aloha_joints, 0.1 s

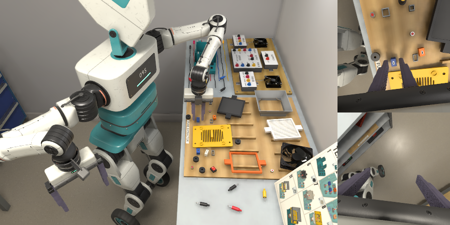R joints 82 112 -54 125 -70 111 -139, 220 -470 229, 0 0 -100, -40 -92 0, 128. L joints 99 46 -110 132 85 -76 21, 317 162 41, 0 0 -100, 91 41 0, 30. Torso joints 371. Base. Camera 705 -711 993, -39 61 -69, 87 48 -6
[1.723, 0.796, -1.916, 2.311, 1.489, -1.328, 0.364, 0.23, 1.430, 1.959, -0.937, 2.176, -1.220, 1.946, -2.430, 1.00, 0.371, 0.000, 0.000, 0.000]

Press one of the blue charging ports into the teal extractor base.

[1.700, 0.792, -1.931, 2.306, 1.455, -1.314, 0.370, 0.23, 1.430, 1.959, -0.937, 2.176, -1.220, 1.946, -2.430, 1.00, 0.371, 0.000, 0.000, 0.000]
